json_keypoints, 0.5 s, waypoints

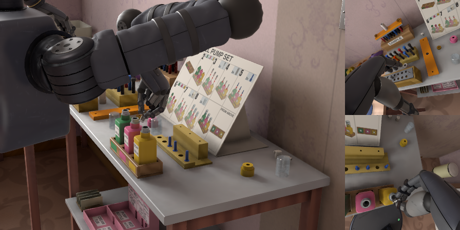R 352 -90 990, -19 30 -93, 48 -80 -36, 3, tips 15 37 124, 24 55 125, 7 55 126, -10 43 56, -22 42 51. L 397 395 1081, 0 0 -100, -100 0 0, 96, tips 15 12 123, 21 -106 124, 4 -106 125, -13 -107 122, -28 -104 102. Base. Camera -428 -1013 1413, 65 68 -34, 73 -68 1
{"right": {"points": [374.3, -126.7, 1102.0, 346.3, -81.2, 993.9, 357.4, -99.7, 985.7], "thumb": [14.7, 37.2, 124.3], "index": [24.0, 55.4, 125.2], "middle": [6.7, 55.3, 125.6], "ring": [-10.0, 43.3, 55.5], "little": [-22.1, 42.1, 50.6]}, "left": {"points": [397.2, 395.1, 1200.5, 339.2, 395.1, 1080.5, 455.2, 395.0, 1080.5], "thumb": [15.0, 12.0, 123.1], "index": [21.1, -105.7, 124.2], "middle": [3.9, -106.2, 125.3], "ring": [-12.6, -106.9, 121.5], "little": [-28.1, -104.4, 102.2]}, "base": [0.0, 0.0, 0.000]}

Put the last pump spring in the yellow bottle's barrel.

{"right": {"points": [378.8, -133.6, 1088.0, 351.5, -89.4, 979.4, 361.2, -105.4, 972.3], "thumb": [14.6, 45.2, 121.9], "index": [22.9, 51.9, 123.5], "middle": [6.0, 50.7, 123.2], "ring": [-10.2, 43.6, 55.4], "little": [-21.7, 42.1, 50.5]}, "left": {"points": [397.0, 394.8, 1199.9, 339.0, 394.8, 1079.9, 455.0, 394.7, 1079.9]}, "base": [-0.2, 0.0, 0.000]}
